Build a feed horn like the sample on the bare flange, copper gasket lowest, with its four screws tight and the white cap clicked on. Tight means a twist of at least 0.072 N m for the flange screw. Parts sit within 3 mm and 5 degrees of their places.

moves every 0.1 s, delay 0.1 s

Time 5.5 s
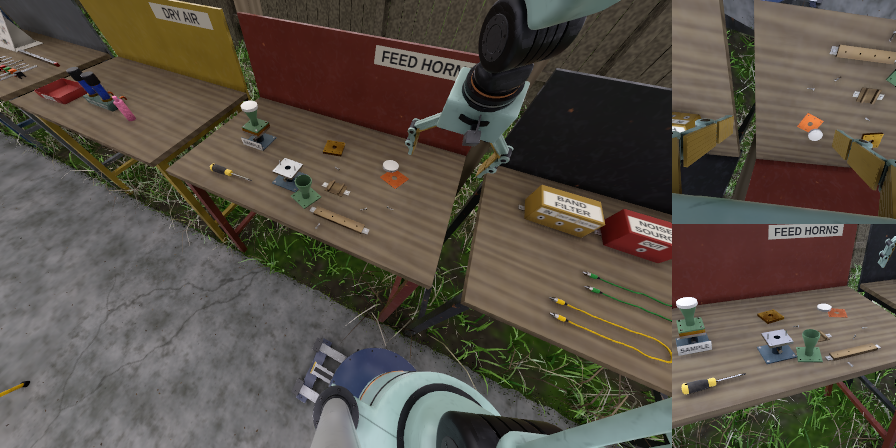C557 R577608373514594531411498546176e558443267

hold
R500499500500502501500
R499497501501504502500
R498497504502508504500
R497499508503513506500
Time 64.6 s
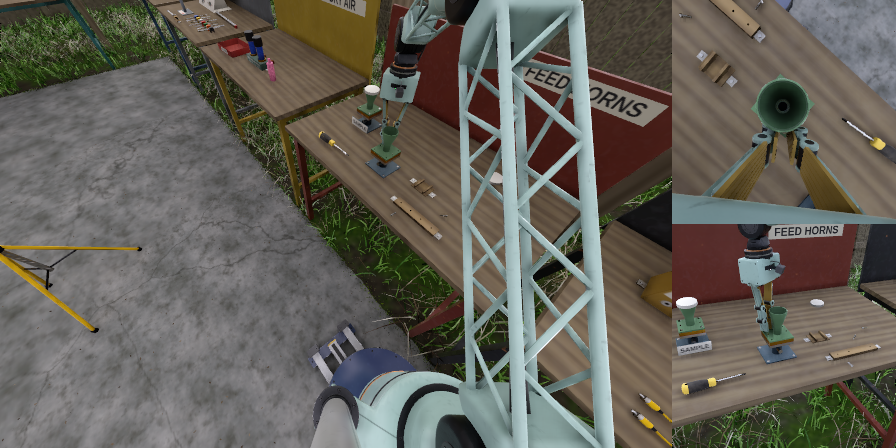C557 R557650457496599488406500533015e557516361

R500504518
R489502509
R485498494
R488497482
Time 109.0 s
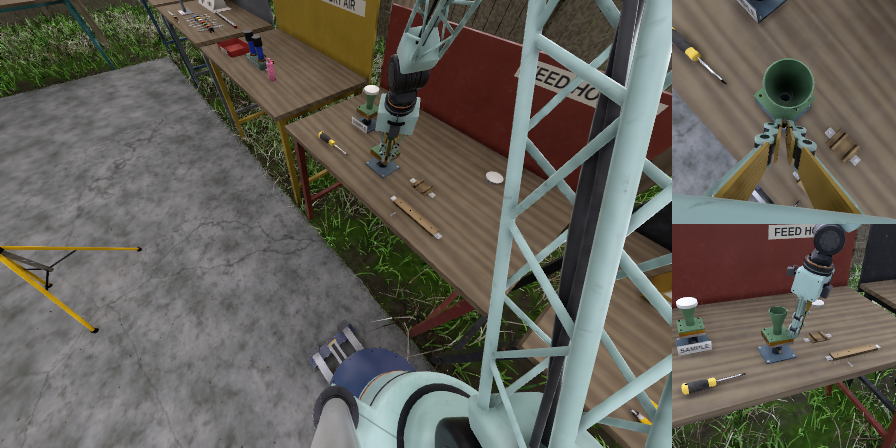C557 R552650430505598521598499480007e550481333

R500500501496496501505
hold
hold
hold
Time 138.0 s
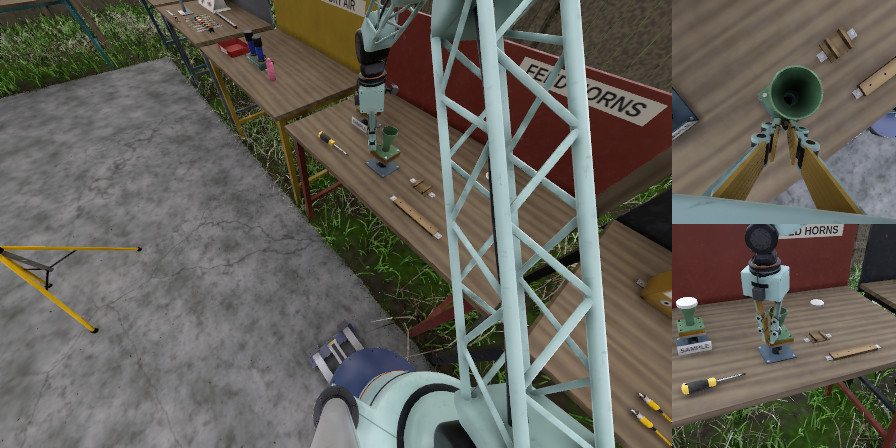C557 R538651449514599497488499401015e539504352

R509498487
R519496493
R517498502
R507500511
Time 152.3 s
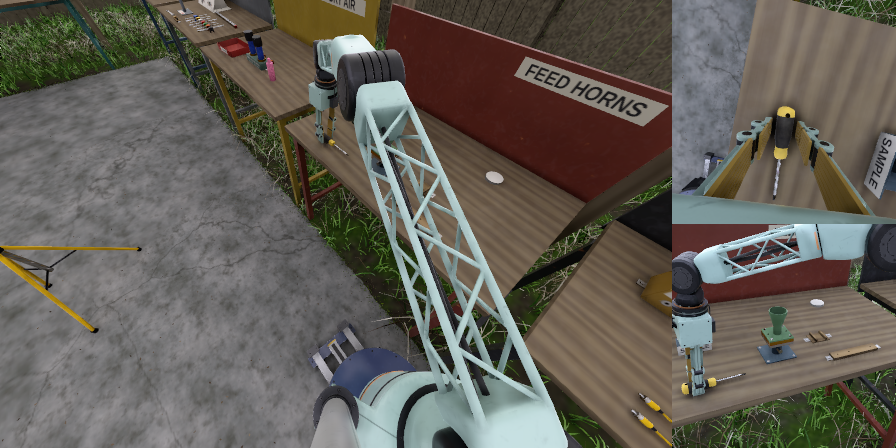C557 R489671491495600505574500568048e518561375

hold
R500501500500500500460
R500500500500500500460
R500500500500500500460
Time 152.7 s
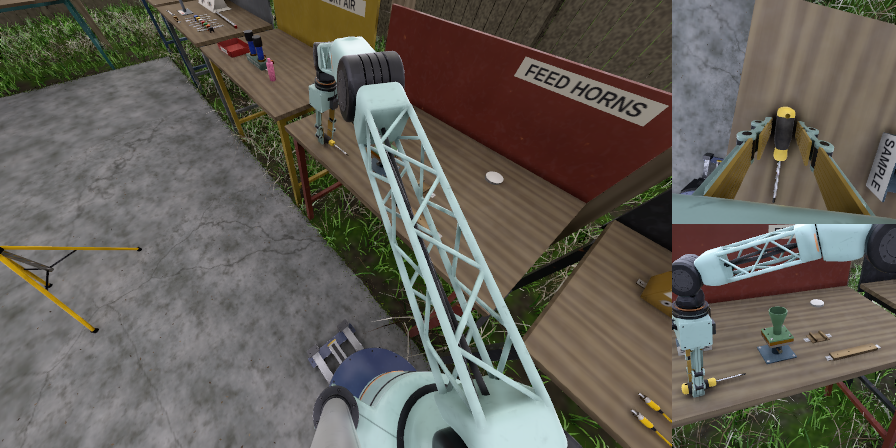C557 R489672491495600505574500568048e518561375

R500500500500500500460
R500500500500500500465
hold
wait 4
R500498500501500500500
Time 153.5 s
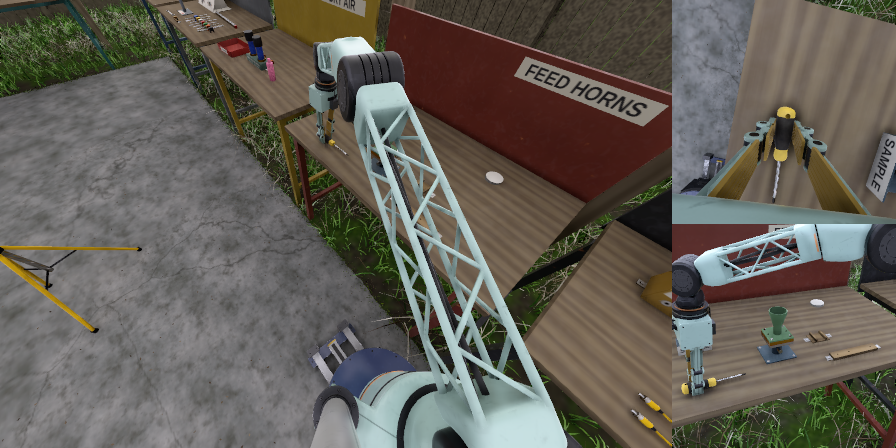C557 R489672491495600505574500568032e518561375

R500495500502501501500
R500491500504502501500
R501487500506503501500
R501482499510504502500
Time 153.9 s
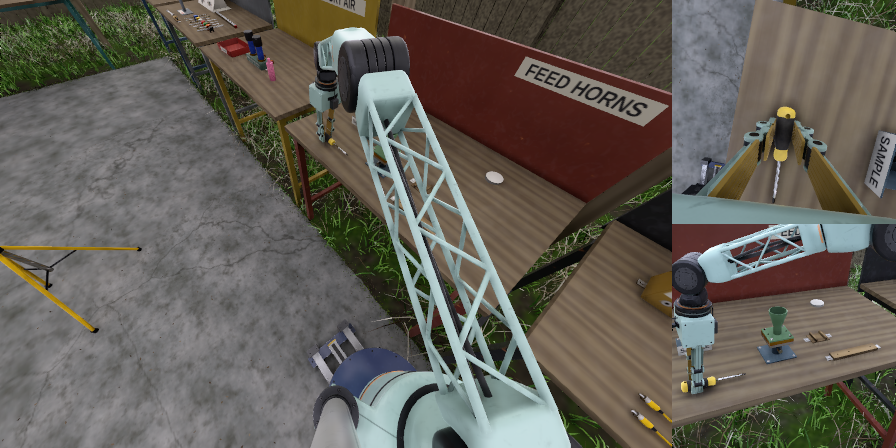C557 R489670491494599510575498566032e519555373

R502477499513505503500
R503472497515506504500
R504471496516506504500
R506471494516506505500
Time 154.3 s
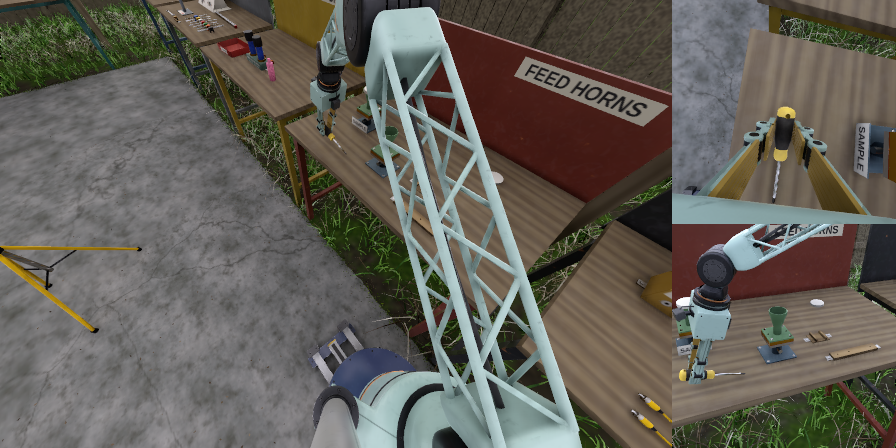C557 R490660491491595531580489558032e521530364

R507471493517507506500
R509471493518507507500
R509472492519507507500
R512473491518507507500
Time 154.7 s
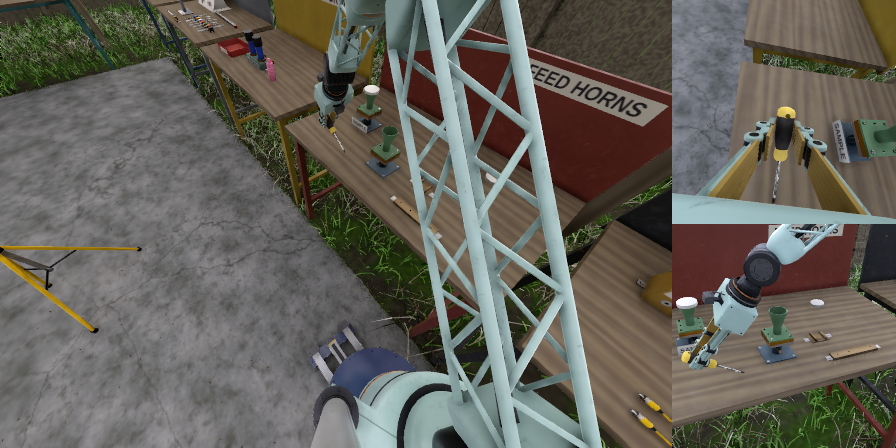C557 R493648488486581557587482546032e524507352

R513475489518506508500
R515476488518506508500
R515478487519506509500
R518480487519505509500
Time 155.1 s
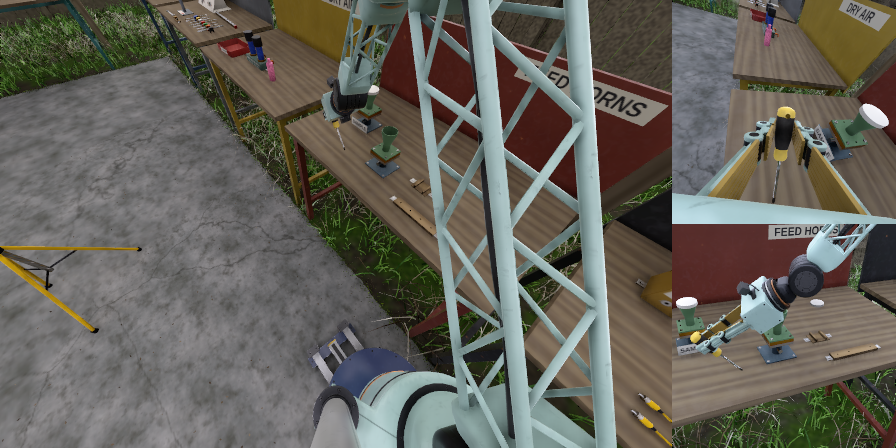C557 R499637483484559579593483532032e527496344

R520482485519505509500
R520487484519504509500
R521492483520504509500
R522499484520504509500
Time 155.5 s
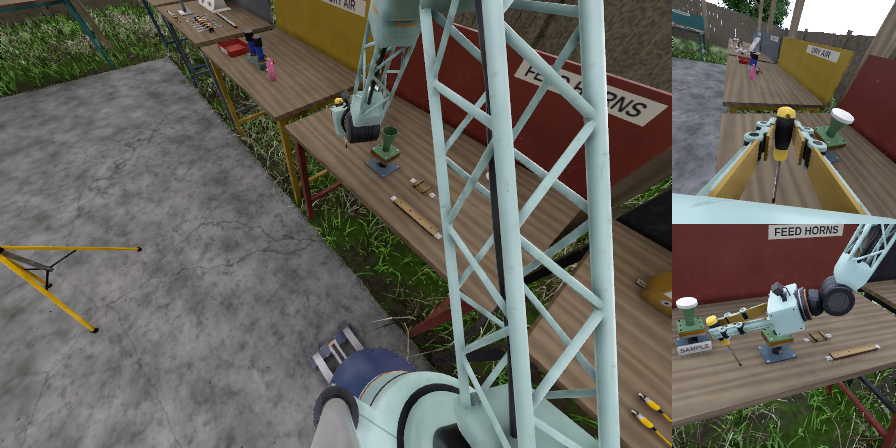C557 R507630475483533593597489522032e531495344

R520507485519503509500
R516513489518503509500
R509516495516502507500
R503515499512501505500
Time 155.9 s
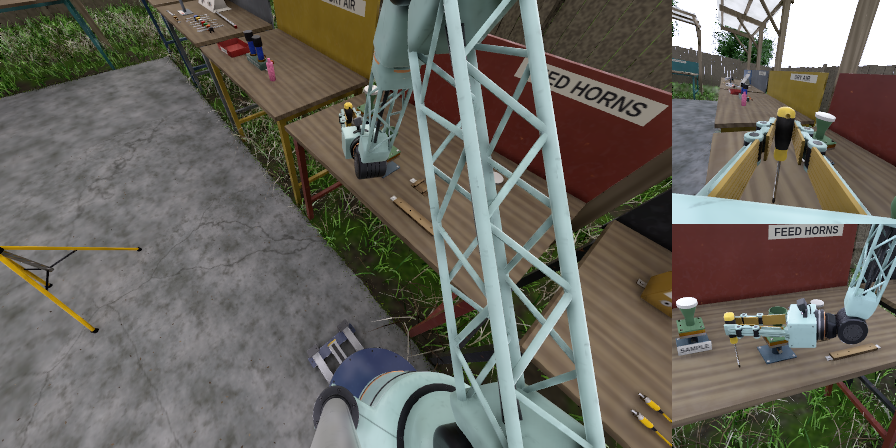C557 R515632468484508598599498516032e532509355

R501512501509501503500
R501507501506500502500
R500504501
R500501500
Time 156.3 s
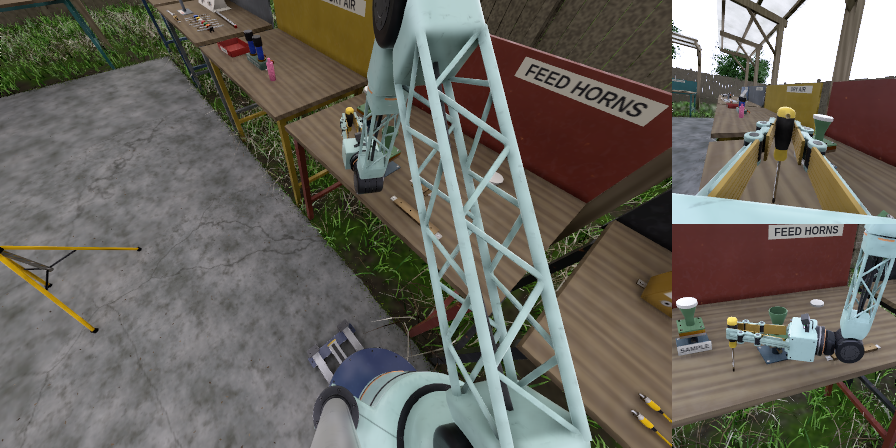C557 R516637468485496599599500515032e531523363

hold
hold
R500502501
R500505501
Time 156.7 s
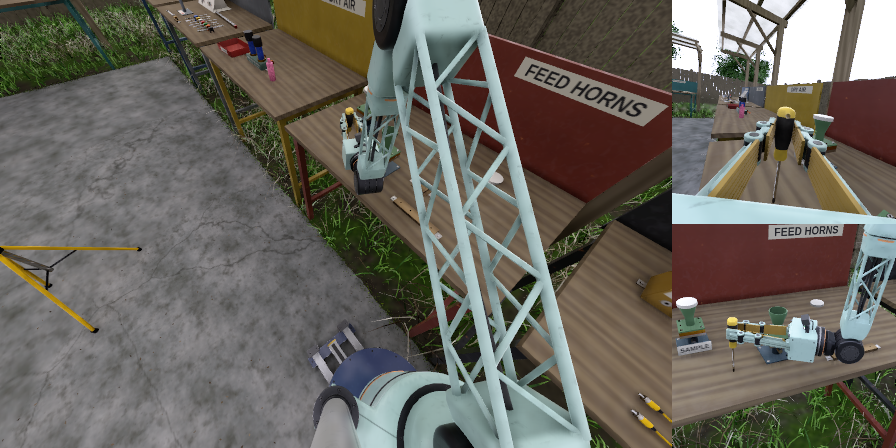C557 R515637468485496599599500515032e532524363

R500506500
R500505498
R501504493498500500500
R502504487494500499500
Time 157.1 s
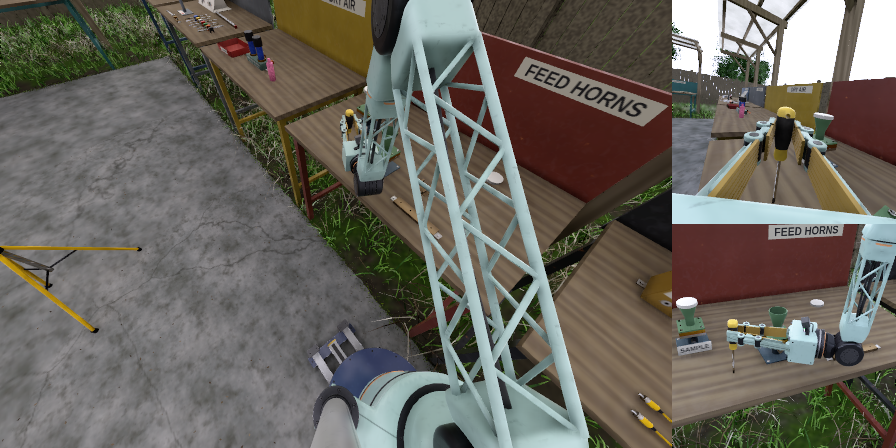C557 R516638468485495599599500515032e531526365

R503505480488500498500
R504506479483500497500
R502504487481500497500
R501502496479500496500
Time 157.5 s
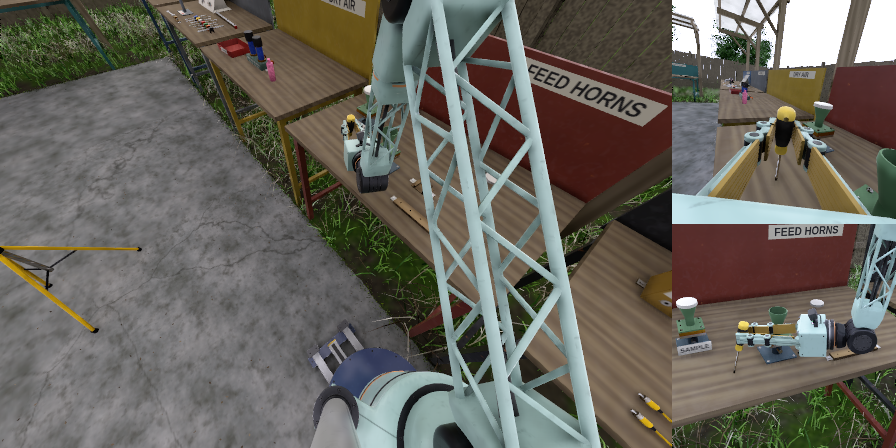C557 R517639460485514598599500516031e533514358

R500501499480500497500
R500501499481500497500
R500502500482500497500
R500501501484500497500
